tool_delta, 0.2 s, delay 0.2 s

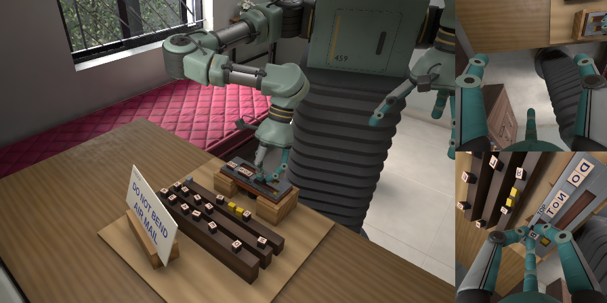R 95 529 644, -21 94 -26, 61 33 71, 11, tips 0 -12 147, 13 6 149, -12 6 148. L 368 315 526, 0 100 0, -95 0 30, 142, tips 0 82 147, 71 -41 147, -71 -41 147. Base. Camera 659, 0 58 82, 100 0 0

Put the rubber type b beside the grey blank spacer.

R500502505501500501489t500501500i493499498m508499497 L500500500500500500500
